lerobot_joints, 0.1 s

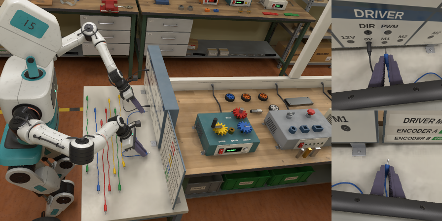R joints 107 42 -121 111 -123 62 -89, 569 -220 27, 56 -10 -82, -17 -99 0, 11. L joints 114 25 -123 102 -111 43 -85, 591 58 70, 57 -22 -79, 0 -96 26, 11. Torso joints 319. Base. Camera 353 -1101 1204, 23 69 -68, 97 -19 13
{"right_j1.pos": 107.0, "right_j2.pos": 42.0, "right_j3.pos": -121.4, "right_j4.pos": 110.6, "right_j5.pos": -122.8, "right_j6.pos": 62.3, "right_j7.pos": -89.3, "right_grip.pos": 8, "left_j1.pos": 113.6, "left_j2.pos": 25.2, "left_j3.pos": -123.3, "left_j4.pos": 102.2, "left_j5.pos": -111.4, "left_j6.pos": 43.5, "left_j7.pos": -84.5, "left_grip.pos": 8, "t1.pos": 318.6, "forward.pos": 0.0, "left.pos": 0.0, "turn_left.pos": 0.0}

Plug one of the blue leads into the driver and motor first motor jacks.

{"right_j1.pos": 106.5, "right_j2.pos": 42.2, "right_j3.pos": -121.6, "right_j4.pos": 110.5, "right_j5.pos": -123.4, "right_j6.pos": 61.9, "right_j7.pos": -89.0, "right_grip.pos": 0, "left_j1.pos": 113.6, "left_j2.pos": 25.2, "left_j3.pos": -123.3, "left_j4.pos": 102.2, "left_j5.pos": -111.4, "left_j6.pos": 43.5, "left_j7.pos": -84.5, "left_grip.pos": 0, "t1.pos": 318.6, "forward.pos": 0.1, "left.pos": 0.0, "turn_left.pos": 0.0}
